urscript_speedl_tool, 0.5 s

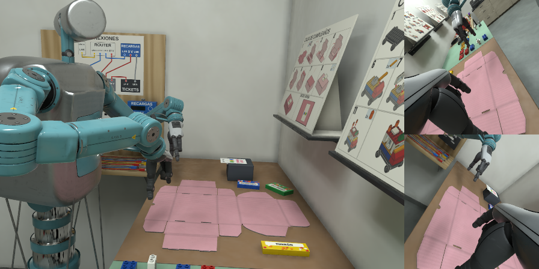R -104 317 851, 3 100 8, 35 -9 93, 66, tips 15 -8 124, 16 101 125, 6 44 74. L -93 317 1201, 3 100 -9, -29 9 95, 65, tips 15 8 124, 16 -101 125, 6 -44 73. Base. Camera 450, 1 19 98, 100 -4 0

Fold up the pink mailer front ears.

speedl(in_tool([0.009, -0.008, 0.060, 0.00, 0.01, -0.15]), a=5) # right
rq_move(102) # right
set_thumb([0.000, 0.006, 0.000]) # right
set_index([0.000, -0.008, 0.000]) # right
set_middle([0.000, 0.000, 0.002]) # right
speedl(in_tool([0.011, 0.005, 0.061, 0.00, 0.02, 0.17]), a=5) # left
rq_move(106) # left
set_thumb([0.000, -0.005, 0.000]) # left
set_index([-0.001, 0.005, 0.000]) # left
set_middle([0.000, 0.001, 0.001]) # left
set_base([0.000, 0.000, 0.000])
